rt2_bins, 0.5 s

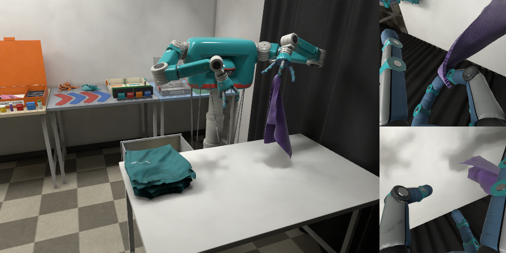R 417 -28 1179, 3 44 -90, 61 71 36, 44, tips 0 -29 123, 95 0 110, 0 29 123, -96 0 109. L 438 204 1310, 48 -39 -79, -75 28 -60, 0, tips 0 8 120, 81 0 120, 0 -4 119, -75 0 122. Base. Camera 1773 -472 1615, -91 15 -39, 15 99 3

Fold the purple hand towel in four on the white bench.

0 121 101 126 150 136 109 165 128 128 128 128 128 128 128 128 128 128 128 128 129 122 139 159 110 89 255 128 128 128 128 128 128 128 128 128 128 128 128 128 128 128
